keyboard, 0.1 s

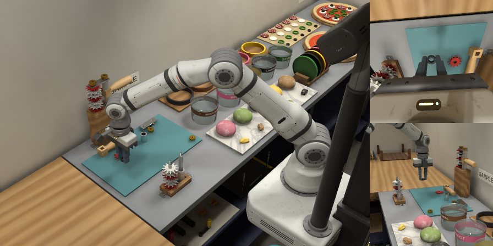R -212 1095 1167, 0 100 0, -75 0 66, 20. Base. Camera 1190, 0 63 78, 100 0 0

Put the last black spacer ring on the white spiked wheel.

> d19 r9 s8 x5
